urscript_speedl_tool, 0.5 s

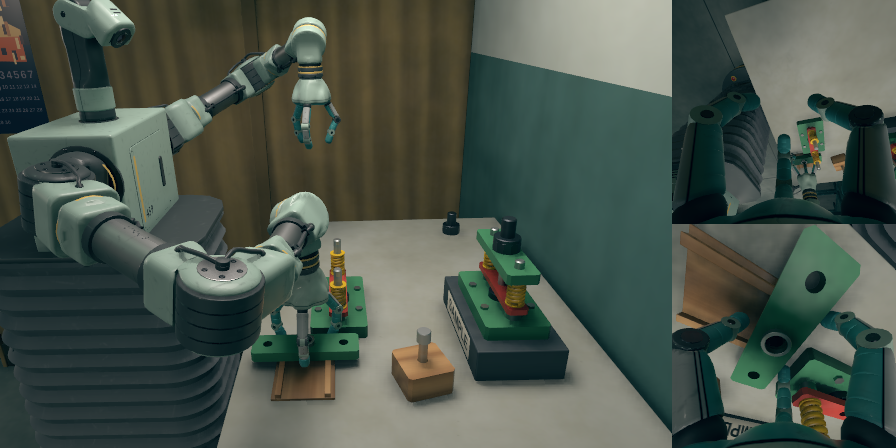R -67 533 743, 0 100 0, 0 0 100, 89, tips 0 -52 146, 46 27 147, -45 26 147. L -64 274 1224, 0 100 0, 96 0 29, 62, tips 0 39 146, 34 -19 146, -34 -20 147. Base. Camera 563, -1 38 92, 100 3 0

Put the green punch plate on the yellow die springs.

speedl(in_tool([0.000, 0.000, 0.000, 0.00, 0.00, 0.00]), a=5) # right
rq_move(120) # right
set_thumb([0.000, 0.015, 0.000]) # right
set_index([-0.006, -0.002, 0.000]) # right
set_middle([0.008, -0.003, 0.000]) # right
speedl(in_tool([0.000, 0.000, 0.000, 0.00, 0.00, 0.00]), a=5) # left
rq_move(143) # left
set_thumb([0.000, 0.000, 0.000]) # left
set_index([0.000, 0.000, 0.000]) # left
set_middle([0.000, 0.000, 0.000]) # left
set_base([0.000, 0.000, 0.000])
